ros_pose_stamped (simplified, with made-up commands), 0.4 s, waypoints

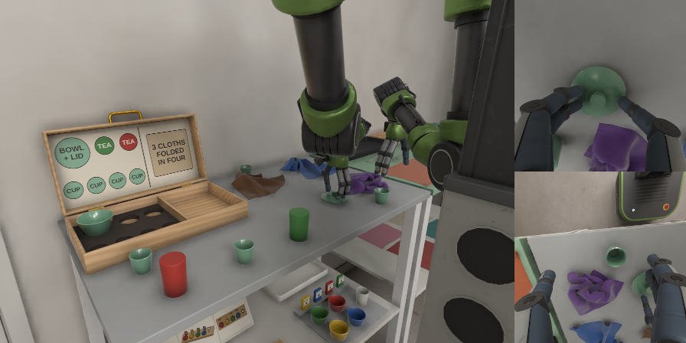R 299 -432 973, 0 0 -100, 0 100 0, 126, tips 0 -75 146, 12 74 147, -12 74 147. L 424 -304 880, 0 -1 -100, 96 -27 1, 49, tips 0 34 145, 12 -33 147, -12 -33 146. Base. Camera -204 505 1290, 75 -58 -32, -62 -79 -1
right_pose: {position: {x: 0.2988, y: -0.4323, z: 0.9725}, orientation: {x: -0.001, y: 1.000, z: 0.002, w: 0.000}}
right_gripper: {position: 0.1261}
right_thumb: {thumb_x: 0.0000, thumb_y: -0.0749, thumb_z: 0.1456}
right_index: {index_x: 0.0115, index_y: 0.0737, index_z: 0.1467}
right_middle: {middle_x: -0.0115, middle_y: 0.0737, middle_z: 0.1467}
left_pose: {position: {x: 0.4240, y: -0.3042, z: 0.8805}, orientation: {x: 0.797, y: 0.605, z: 0.000, w: 0.003}}
left_gripper: {position: 0.0495}
left_thumb: {thumb_x: 0.0000, thumb_y: 0.0338, thumb_z: 0.1455}
left_index: {index_x: 0.0115, index_y: -0.0329, index_z: 0.1466}
left_middle: {middle_x: -0.0115, middle_y: -0.0326, middle_z: 0.1464}
base: {forward: 0.0000, left: 0.0000, turn_left: 0.000}

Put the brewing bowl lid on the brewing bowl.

right_pose: {position: {x: 0.2988, y: -0.4321, z: 0.9725}, orientation: {x: -0.001, y: 1.000, z: 0.002, w: 0.000}}
right_thumb: {thumb_x: 0.0000, thumb_y: -0.0748, thumb_z: 0.1456}
right_index: {index_x: 0.0115, index_y: 0.0736, index_z: 0.1468}
right_middle: {middle_x: -0.0115, middle_y: 0.0736, middle_z: 0.1468}
left_pose: {position: {x: 0.4239, y: -0.3040, z: 0.8794}, orientation: {x: 0.797, y: 0.604, z: 0.000, w: 0.003}}
left_gripper: {position: 0.0296}
left_thumb: {thumb_x: 0.0000, thumb_y: 0.0218, thumb_z: 0.1455}
left_index: {index_x: 0.0115, index_y: -0.0209, index_z: 0.1466}
left_middle: {middle_x: -0.0115, middle_y: -0.0206, middle_z: 0.1464}
base: {forward: 0.0002, left: 0.0002, turn_left: 0.000}
